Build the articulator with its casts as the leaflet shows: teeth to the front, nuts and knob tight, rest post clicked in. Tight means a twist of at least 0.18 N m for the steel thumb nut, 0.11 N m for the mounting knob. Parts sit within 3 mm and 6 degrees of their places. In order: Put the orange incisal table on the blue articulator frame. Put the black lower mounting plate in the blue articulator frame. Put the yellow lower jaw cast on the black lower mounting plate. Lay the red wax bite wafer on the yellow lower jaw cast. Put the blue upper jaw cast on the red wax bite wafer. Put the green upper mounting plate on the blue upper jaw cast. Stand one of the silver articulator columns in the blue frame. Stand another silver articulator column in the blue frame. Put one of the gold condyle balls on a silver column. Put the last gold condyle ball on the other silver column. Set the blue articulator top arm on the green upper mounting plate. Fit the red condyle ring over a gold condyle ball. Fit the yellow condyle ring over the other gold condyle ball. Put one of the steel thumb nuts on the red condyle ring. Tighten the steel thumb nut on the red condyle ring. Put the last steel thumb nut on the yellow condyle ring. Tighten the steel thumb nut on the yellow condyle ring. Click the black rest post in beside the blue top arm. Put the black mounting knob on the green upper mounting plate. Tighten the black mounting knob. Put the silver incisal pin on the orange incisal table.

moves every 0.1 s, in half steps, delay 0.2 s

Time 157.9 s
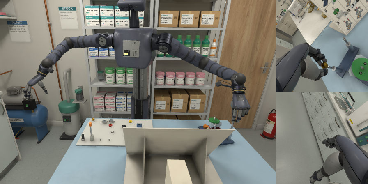C522 R327607504500600500430500428096t515488623i521606624m504606625r487607622l472604602e356530597 L628614443505600499527500596012t514469625i524440625m506443625r490457556l478458551e615559543

L500504500
L500504500
L500504500
L500508500t502492497
L500510500
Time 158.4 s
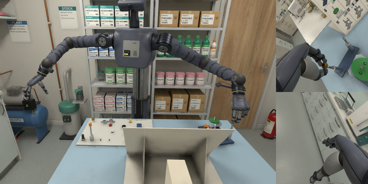C522 R327607504500600500430500428096t515488623i521606624m504606625r487607622l472604602e356530597 L628615443505600499527500596012t514469625i524440625m506443625r490457556l478458551e616558542

L500510500
L498510501
L498510501
L500510500
L500510500
